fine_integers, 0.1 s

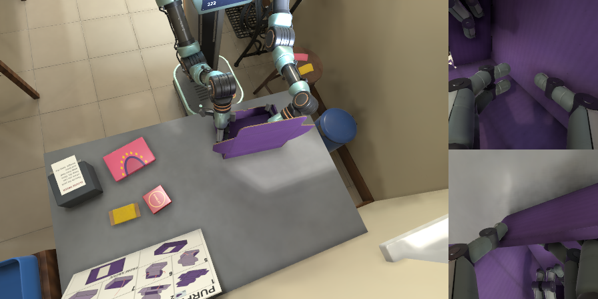R 611 -227 54, 42 -8 -90, -72 57 -39, 38, tips 0 -29 144, 12 40 147, -12 13 142. L 649 -102 31, 5 -72 -69, -3 69 -72, 30, tips 0 23 144, 12 -24 146, -12 -24 146. Base. Camera 881 -438 895, -26 23 -94, 40 91 11
61139,-22711,5409,-12577,24672,-3849,3814,0,-2879,14438,1151,3961,14652,-1151,1331,14194,64863,-10173,3128,-676,28536,-12204,2965,0,2275,14401,1151,-2392,14638,-1152,-2408,14624,0,0,0

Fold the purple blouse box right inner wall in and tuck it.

61338,-22587,5216,-13013,24363,-4016,2654,0,-2179,14238,1152,2360,14452,-1151,2431,14494,64569,-9988,905,-706,28637,-12576,6360,0,5589,14754,1151,-2369,14625,-1151,-2440,14633,-2,5,2
